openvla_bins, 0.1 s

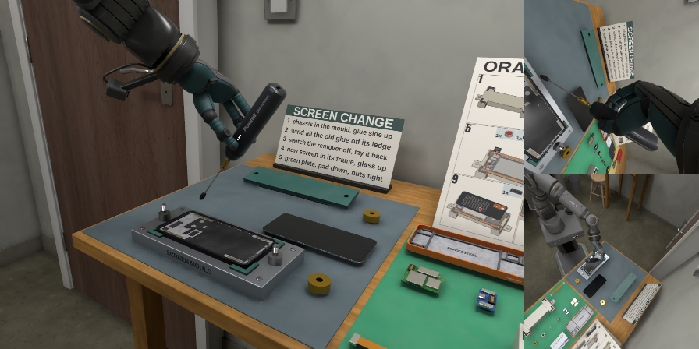R -30 -48 509, 46 89 -2, 56 -27 78, 21, tips 12 22 104, 20 55 105, 6 55 105. Base. Camera 286, 2 -94 -34

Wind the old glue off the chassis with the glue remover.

128 128 128 128 128 128 19 128 128 128 128 128 128 128 128 128 128 128 128
